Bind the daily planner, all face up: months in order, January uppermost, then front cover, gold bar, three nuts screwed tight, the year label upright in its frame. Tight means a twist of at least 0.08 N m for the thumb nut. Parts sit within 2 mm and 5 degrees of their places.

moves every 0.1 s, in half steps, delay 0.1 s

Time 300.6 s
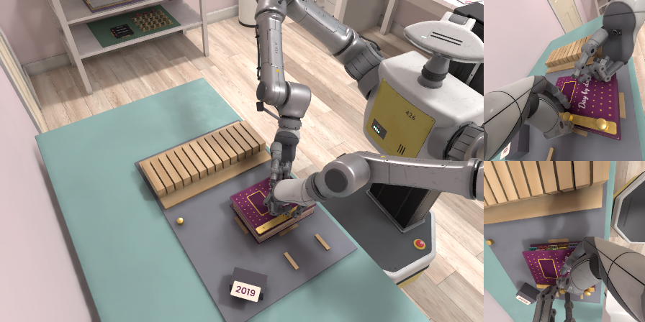C548 R518692403479518404504598518000t517539634i517563635m507547581r489543571e521615519 L526696381501600501597499476026t515470634i526429635m507428635r489457571e626615341

L500500500497412502500
Rm500503502 L499498498498404501500
L497498500498398501500e437464560
L500500500497392500500
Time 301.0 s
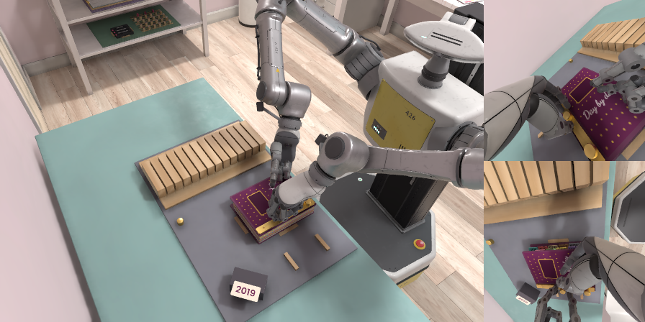C548 R518692403479518404504598518000t517539634i517563635m507547580r489543571e521615519 L526696381500600502591499542026t515470634i526429635m507428635r489457571e622613345

L500498500496388501500e417458596
L502498499494386499500
L502498499496384498500e414482603
L503498500496386498500
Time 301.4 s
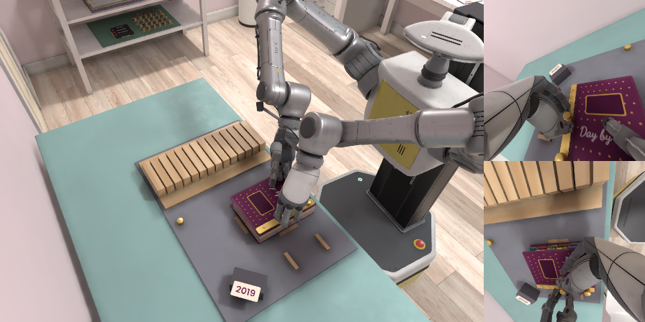C548 R518692403479518404504598518000t517539634i517563635m507547580r489543571e521615518 L526696381499600502532499595026t515470634i526429635m507428635r489457571e606605363

Rm499502503 L503498500496386498500
L503498500498384497500e425518581
L501498502499394496500
Rm500502503 L502498503498414497500
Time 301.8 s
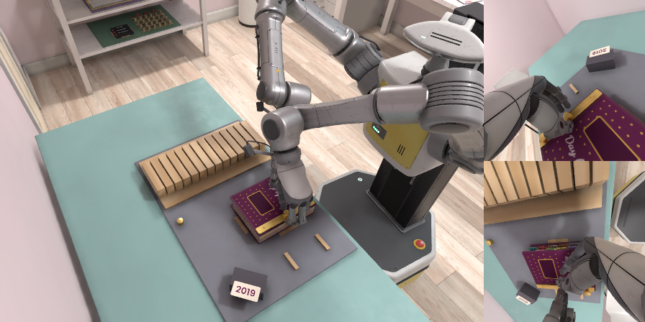C548 R518692403479518404505598518000t517539634i517563635m506547580r489543571e522615519 L526696380499600501450498587026t515470634i526429635m507428635r489457571e592605380

L503500500498442497500
L502498499499472498500
Le490506510
hold
